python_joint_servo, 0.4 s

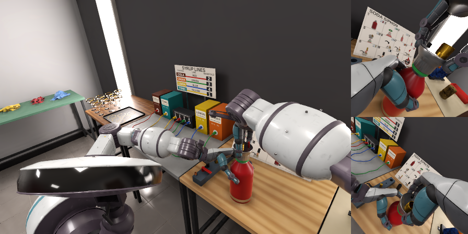R joints 152 39 -89 114 84 -77 60, 688 -3 1120, 0 3 -100, 95 32 1, 65, tips 20 13 153, 31 98 155, 6 99 154. L joints 123 57 -88 127 49 -31 115, 688 -11 987, 0 -87 -49, -100 0 1, 84, tips 21 -6 153, 30 -109 155, 6 -112 155. Torso joints 287. Base. Camera 117 -340 1577, 55 72 -43, 76 -65 -11
right.servo_j([2.646, 0.674, -1.547, 1.981, 1.467, -1.342, 1.054])
right.gripper.move(0.065)
right.move_thumb(0.020, 0.013, 0.153)
right.move_index(0.031, 0.098, 0.155)
right.move_middle(0.006, 0.099, 0.154)
left.servo_j([2.141, 0.999, -1.543, 2.217, 0.856, -0.541, 2.002])
left.gripper.move(0.084)
left.move_thumb(0.021, -0.006, 0.153)
left.move_index(0.030, -0.109, 0.155)
left.move_middle(0.006, -0.112, 0.155)
torso.move(0.287)
base.move(0.000, 0.000, 0.000)

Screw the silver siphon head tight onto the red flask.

right.servo_j([2.658, 0.618, -1.550, 1.980, 1.405, -1.507, 1.350])
right.gripper.move(0.050)
right.move_thumb(0.026, 0.045, 0.149)
right.move_index(0.029, 0.079, 0.151)
right.move_middle(0.006, 0.087, 0.152)
left.servo_j([2.143, 0.997, -1.543, 2.217, 0.858, -0.542, 2.002])
left.gripper.move(0.069)
left.move_thumb(0.023, -0.037, 0.151)
left.move_index(0.029, -0.089, 0.154)
left.move_middle(0.006, -0.099, 0.153)
